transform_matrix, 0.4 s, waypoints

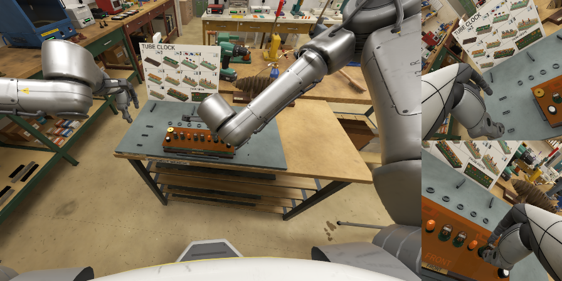R 535 -55 104, 0 1 -100, 95 -32 0, 6, tips 16 35 134, 17 65 135, 7 49 67, -11 47 60. L 569 239 210, 0 0 -100, -100 1 0, 39, tips 12 -13 134, 16 -89 136, 7 -47 80, -11 -43 72. Base. Head -4 50. Camera 133 -4 551, 64 -5 -77, -7 -100 0
right matrix: 0.319 0.948 0.004 0.535 0.948 -0.319 0.008 -0.055 0.009 0.001 -1.000 0.104; gripper: 0.006; thumb: 0.016 0.035 0.134; index: 0.017 0.065 0.135; middle: 0.007 0.049 0.067; ring: -0.011 0.047 0.060
left matrix: -0.009 -1.000 -0.001 0.569 -1.000 0.009 -0.003 0.239 0.003 0.001 -1.000 0.210; gripper: 0.039; thumb: 0.012 -0.013 0.134; index: 0.016 -0.089 0.136; middle: 0.007 -0.047 0.080; ring: -0.011 -0.043 0.072
base: 0.000 0.000 0.000
head: -0.071 0.868

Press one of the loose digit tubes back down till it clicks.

right matrix: 0.246 0.969 0.011 0.535 0.969 -0.246 0.025 -0.055 0.027 0.004 -1.000 0.102; gripper: 0.000; thumb: 0.019 0.056 0.127; index: 0.020 0.045 0.127
left matrix: -0.009 -1.000 -0.001 0.569 -1.000 0.009 -0.002 0.239 0.002 0.001 -1.000 0.210; gripper: 0.040; thumb: 0.012 -0.012 0.134; index: 0.017 -0.090 0.136; ring: -0.011 -0.043 0.071
